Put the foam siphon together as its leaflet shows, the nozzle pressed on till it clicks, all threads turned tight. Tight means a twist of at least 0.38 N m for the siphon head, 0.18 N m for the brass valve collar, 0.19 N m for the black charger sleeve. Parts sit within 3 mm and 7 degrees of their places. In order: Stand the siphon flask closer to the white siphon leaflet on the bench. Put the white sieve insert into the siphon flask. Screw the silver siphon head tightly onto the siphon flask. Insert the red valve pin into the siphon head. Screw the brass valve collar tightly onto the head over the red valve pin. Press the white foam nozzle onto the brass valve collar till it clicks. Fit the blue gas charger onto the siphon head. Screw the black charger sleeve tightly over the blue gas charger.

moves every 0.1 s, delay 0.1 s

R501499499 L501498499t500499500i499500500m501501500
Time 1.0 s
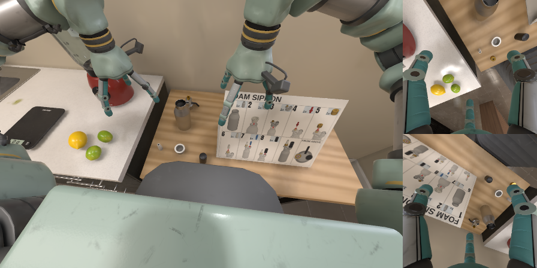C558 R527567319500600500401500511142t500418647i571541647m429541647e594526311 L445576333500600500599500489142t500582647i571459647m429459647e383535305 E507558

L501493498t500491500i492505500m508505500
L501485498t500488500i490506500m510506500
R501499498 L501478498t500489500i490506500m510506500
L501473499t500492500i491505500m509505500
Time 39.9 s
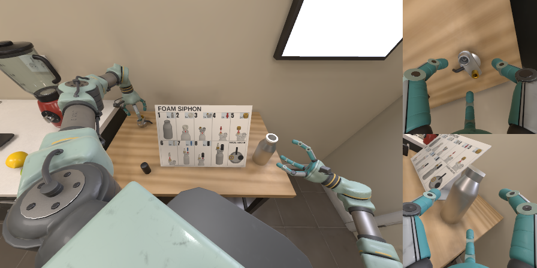C548 R593627334427500568568500573119t500432646i558534647m442534647e607619230 L403630410500600500400500496091t500554647i546473646m454473646e407559339 E533547

L501499498
hold
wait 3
R500498498 L502498497
R500497497 L502497497
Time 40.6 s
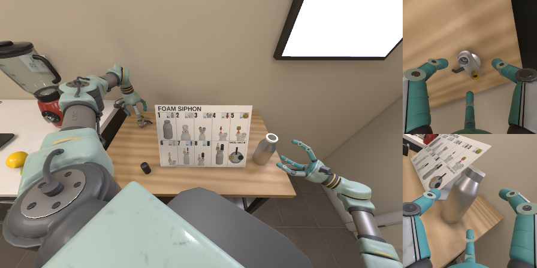C548 R593627334427500568568500573119t500432646i558534647m442534647e607619230 L403630410500600500400500496091t500554647i546473646m454473646e407559339 E533547

L502497497
hold
hold
R499499500 L501500498
R494502505 L501508498
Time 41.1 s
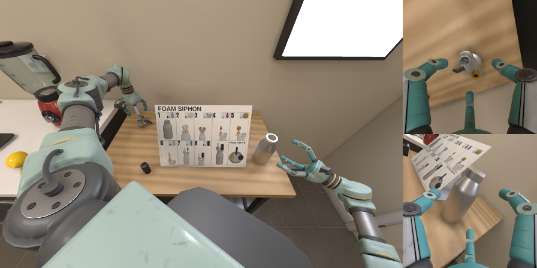C548 R593627334427500568568500573119t500432646i558534647m442534647e607619229 L403630409500600500400500496091t500554647i546473646m454473646e406559339 E533547

R487505512 L500517498
R479508519 L500528499
R473510524 L500534500
R472510525 L501536500
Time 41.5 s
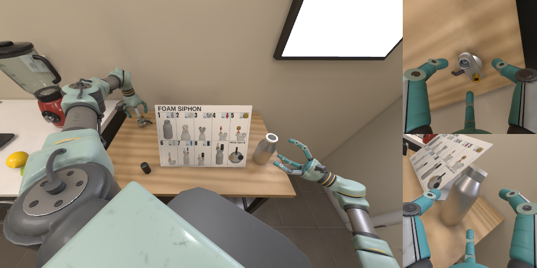C548 R589628337427500568568500573119t500432646i558534647m442534647e605620232 L403635410500600500400500496091t500554647i546473646m454473646e408561340 E533547

R473510523 L500533499500500500500
R477508519 L501527499
R482507515 L500520498
R488503510 L501512498
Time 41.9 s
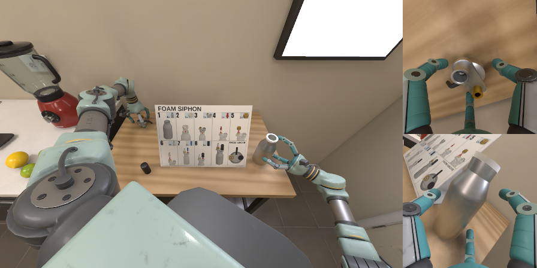C548 R580632346427500568568500573119t500432646i558534647m442534647e599621240 L403647410500600500400500496091t500554647i546473646m454473646e415570343 E533547

R494501505 L501505497
hold
hold
Lm499500500
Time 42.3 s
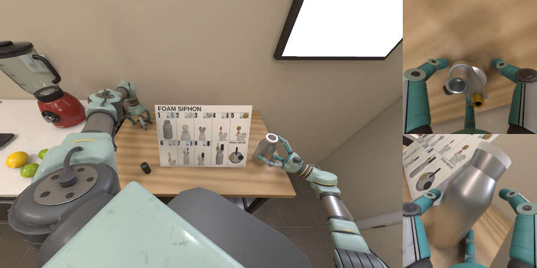C548 R578633348427500568568500573119t500432646i558534647m442534647e598621242 L403649410501600500400501496091t500554647i546473646m454473646e417571343 E533547

Li501500501
Rt500507500i497498500m503498500 Lt500496500i496503501m504502501
Rt500515500i491494500m509494500 Lt500488500i489506500m511506500
Rt500513500i491494500m509494500 L501498497
Rt500500501i490494500m509494500 Lt500488500i490506500m510506500
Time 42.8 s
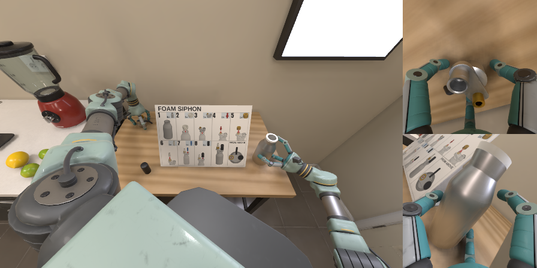C548 R578633348427500568568500573106t500440646i553531647m447531647e598621242 L403649410501600500400501496079t500547647i542476647m458476647e417571343 E533547

Rt500492500i490495500m510494500 Lt500488500i490506500m510506500
Ri490494500m510494500 Lt500488500i490506500m510506500
Ri491495500m510494500 Lt500489500i490506500m510506500
Ri496498500m504497500 Lt500496499i495503499m505503499
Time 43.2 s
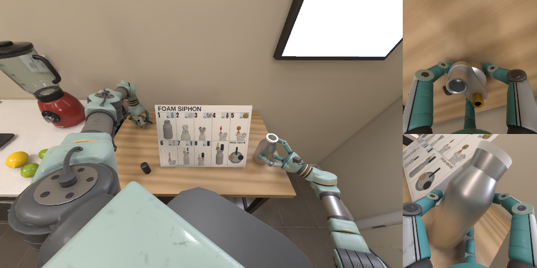C548 R578633348427500568568500573094t500435647i542524647m456526647e598621242 L403649410500600500400500496055t500535647i531482647m469482647e417571343 E533547

Ri496498500m504497500 Lt500486494i482510493m517510493
Rm504497500 Lt500476489i471517485m529517485
Rt500518500i487492497m513492498 L501497497t500473488i468519483m532518483
Rt500530498i474485491m526484492 L501488498
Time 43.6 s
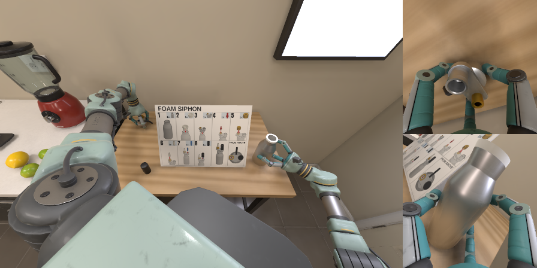C548 R578633348427500568568500573088t500434646i538522647m460524647e598621242 L403649410500600500400500496052t500533646i530483646m470483646e417571343 E533547

Rt500539495i465480485m534479486 L501476497500500500500
Ri468478485m527479487 L503458496m530518484
Ri471476486m517479491 L507443495500499500500t500475490
R501499498i483480490m515480491 L514431492500498500500
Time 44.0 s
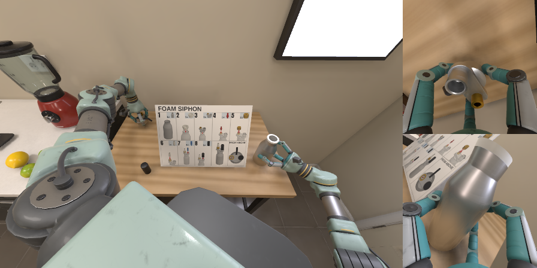C548 R578633348427500568568500573065t500439646i520523643m479523643e598621242 L404642410500600500400500497052t500533646i530482646m470483646e413567342 E533547

Rt500535496m514481492 L522424489500497500500
R501501498 L530423486500497500500
L537425483500497500500
R500503498t500534496i486480492m513481493 L544429481500496500500
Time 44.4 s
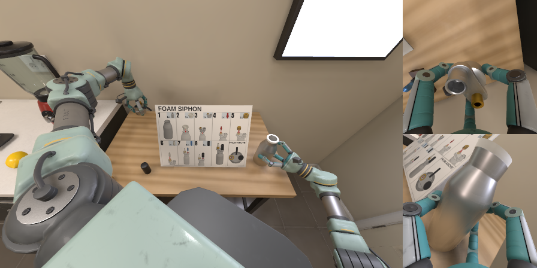C548 R578633348427500568568500573065t500439646i520523643m480523643e598621242 L411619408500600500400500494052t500533646i529482646m470483646e404555337 E533547

R500503498 L549433480500496500500
Rt500533496i487481492m512482493 L554437478500496500500
R499503498m511482494 L557441476499496500500e510475504
R499503498t500531496i488481492m510482494 L561445475499496500500
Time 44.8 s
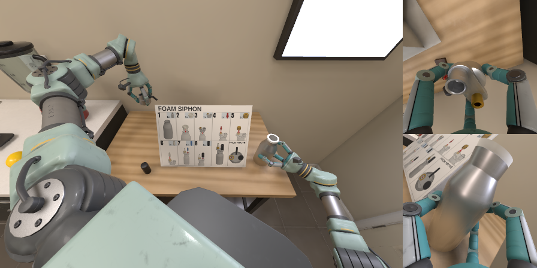C548 R578634348427500569569500573065t500439646i520523643m481524643e598621242 L429596401500600500401500489052t500533646i529482646m470483646e402545335 E533547

Rt500530497i488482493m509482495 L564449474499495500500
Ri489482493m508483495 L566453473500496500500
Rt500529498i489482494 L564458474500496500500
Rt500528498i490483494m507483496 L547470480500497500500
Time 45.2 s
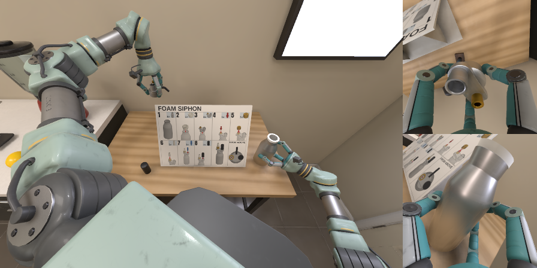C548 R578633348427500569569501573065t500439646i520523643m480524643e598621243 L449581393500600500401500484052t500533646i529482646m470483646e407538338 E533547

L527482487
hold
L503496497
hold
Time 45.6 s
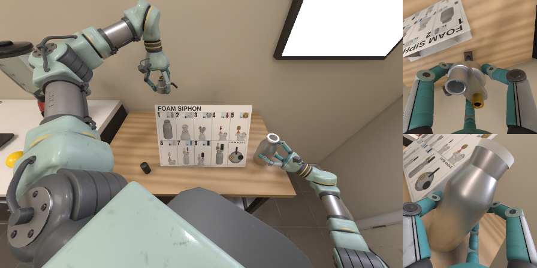C548 R578633349427500569569501573066t500439646i520523644m480524643e597621243 L455577391500600500402500482052t500533646i529482646m470483646e410536339 E533547

Li470520483m531518484
hold
hold
L523488490500498500500
